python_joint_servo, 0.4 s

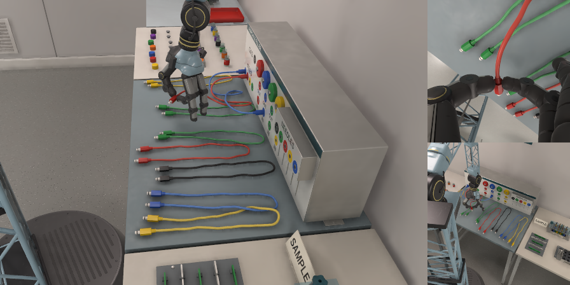R joints 11 65 -4 113 21 15 37, 508 -109 938, -21 9 -97, 31 -94 -15, 8, tips 0 -18 157, 30 93 177, 0 14 161, -30 102 173. Torso joints 858. Camera 34 -1026 1566, 44 65 -62, 84 -54 3
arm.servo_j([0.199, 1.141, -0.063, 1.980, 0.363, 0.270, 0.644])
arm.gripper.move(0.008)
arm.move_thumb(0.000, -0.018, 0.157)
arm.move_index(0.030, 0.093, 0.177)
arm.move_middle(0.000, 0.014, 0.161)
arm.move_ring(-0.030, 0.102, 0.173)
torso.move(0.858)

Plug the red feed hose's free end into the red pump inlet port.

arm.servo_j([0.305, 1.102, 0.041, 2.034, 0.034, 0.043, 0.220])
arm.gripper.move(0.000)
arm.move_thumb(0.000, 0.005, 0.142)
arm.move_index(0.030, 0.094, 0.176)
arm.move_middle(0.000, -0.023, 0.130)
arm.move_ring(-0.030, 0.096, 0.176)
